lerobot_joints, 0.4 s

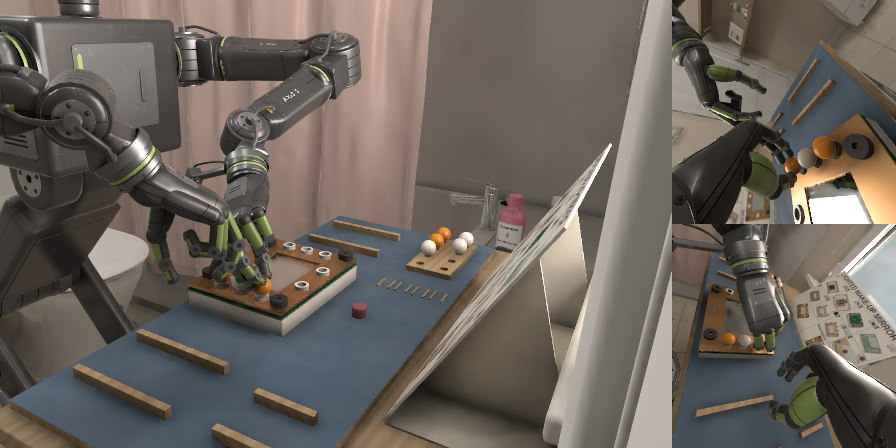R joints 106 65 -110 112 102 -47 -12, 453 -212 138, -1 0 -100, 58 82 -1, 37, tips 15 21 124, 24 73 125, 6 73 125, -10 40 66, -21 39 59. L joints 94 17 -110 111 33 -44 40, 454 -91 85, 48 0 -88, -21 97 -12, 17, tips 15 -29 125, 24 -63 126, 6 -61 125, -10 -43 56, -22 -42 51. Torso joints 359. Base. Camera 894 -661 423, -46 82 -34, 87 50 3
{"right_j1.pos": 106.0, "right_j2.pos": 64.9, "right_j3.pos": -110.0, "right_j4.pos": 112.1, "right_j5.pos": 101.9, "right_j6.pos": -46.5, "right_j7.pos": -12.4, "right_grip.pos": 38, "right_thumb_x.pos": 14.7, "right_thumb_y.pos": 21.1, "right_thumb_z.pos": 124.3, "right_index_x.pos": 23.8, "right_index_y.pos": 72.9, "right_index_z.pos": 125.5, "right_middle_x.pos": 6.0, "right_middle_y.pos": 72.9, "right_middle_z.pos": 124.9, "right_ring_x.pos": -9.9, "right_ring_y.pos": 40.1, "right_ring_z.pos": 65.7, "right_little_x.pos": -21.0, "right_little_y.pos": 38.9, "right_little_z.pos": 59.4, "left_j1.pos": 93.5, "left_j2.pos": 16.7, "left_j3.pos": -110.4, "left_j4.pos": 110.8, "left_j5.pos": 32.8, "left_j6.pos": -43.6, "left_j7.pos": 39.7, "left_grip.pos": 18, "left_thumb_x.pos": 14.5, "left_thumb_y.pos": -29.3, "left_thumb_z.pos": 124.5, "left_index_x.pos": 24.5, "left_index_y.pos": -62.5, "left_index_z.pos": 125.7, "left_middle_x.pos": 6.3, "left_middle_y.pos": -60.8, "left_middle_z.pos": 125.4, "left_ring_x.pos": -9.6, "left_ring_y.pos": -43.0, "left_ring_z.pos": 55.7, "left_little_x.pos": -22.2, "left_little_y.pos": -41.5, "left_little_z.pos": 50.8, "t1.pos": 359.3, "forward.pos": 0.0, "left.pos": 0.0, "turn_left.pos": 0.0}

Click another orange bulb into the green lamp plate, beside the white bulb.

{"right_j1.pos": 106.0, "right_j2.pos": 64.9, "right_j3.pos": -110.0, "right_j4.pos": 112.1, "right_j5.pos": 101.9, "right_j6.pos": -46.5, "right_j7.pos": -12.4, "right_grip.pos": 39, "right_thumb_x.pos": 14.7, "right_thumb_y.pos": 21.1, "right_thumb_z.pos": 124.3, "right_index_x.pos": 23.8, "right_index_y.pos": 72.9, "right_index_z.pos": 125.5, "right_middle_x.pos": 6.0, "right_middle_y.pos": 73.2, "right_middle_z.pos": 124.9, "right_ring_x.pos": -10.0, "right_ring_y.pos": 40.0, "right_ring_z.pos": 64.9, "right_little_x.pos": -21.4, "right_little_y.pos": 38.9, "right_little_z.pos": 59.3, "left_j1.pos": 96.2, "left_j2.pos": 16.3, "left_j3.pos": -111.3, "left_j4.pos": 107.3, "left_j5.pos": 44.6, "left_j6.pos": -38.5, "left_j7.pos": 36.3, "left_grip.pos": 44, "left_thumb_x.pos": 14.5, "left_thumb_y.pos": -17.3, "left_thumb_z.pos": 124.5, "left_index_x.pos": 24.5, "left_index_y.pos": -75.5, "left_index_z.pos": 125.7, "left_middle_x.pos": 6.3, "left_middle_y.pos": -74.8, "left_middle_z.pos": 125.4, "left_ring_x.pos": -9.6, "left_ring_y.pos": -41.0, "left_ring_z.pos": 63.3, "left_little_x.pos": -21.1, "left_little_y.pos": -39.1, "left_little_z.pos": 56.5, "t1.pos": 359.3, "forward.pos": 0.0, "left.pos": -0.1, "turn_left.pos": 0.0}
